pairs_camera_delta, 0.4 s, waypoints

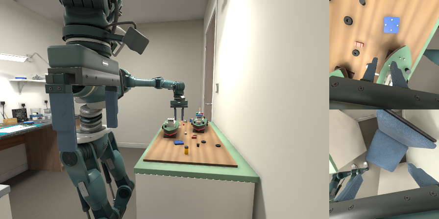R -116 33 250, 0 99 13, -13 13 -98, 110. L 93 60 971, 1 100 8, -100 0 6, 32. Base. Camera 330, 0 -99 -13

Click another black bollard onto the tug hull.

R: position x=+0 y=+0 z=+0 | L: position x=+75 y=+80 z=-109 rotation rx=-7.4 ry=-8.4 rz=-1.3
